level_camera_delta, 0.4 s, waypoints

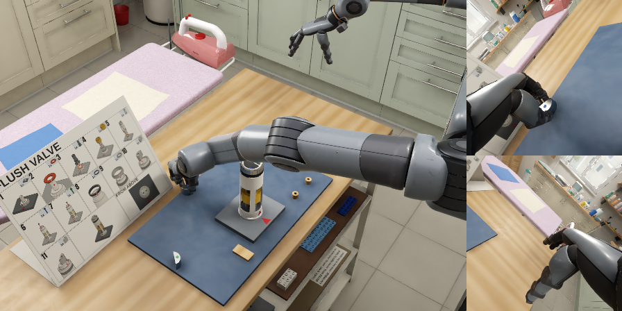R 232 847 1364, 0 100 0, -89 0 45, 96, tips 17 -13 122, 29 106 123, 6 107 125, -18 107 121. L -129 1052 1016, 0 100 0, 47 0 -88, 17, tips 17 -31 123, 25 -65 125, 6 -64 124, -13 -40 62. Base. Camera 1940, 0 68 74, 100 0 0

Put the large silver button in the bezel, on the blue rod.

R500500500 L500474500500507500485t501491498i500505499m500504499r500500497 B500500500
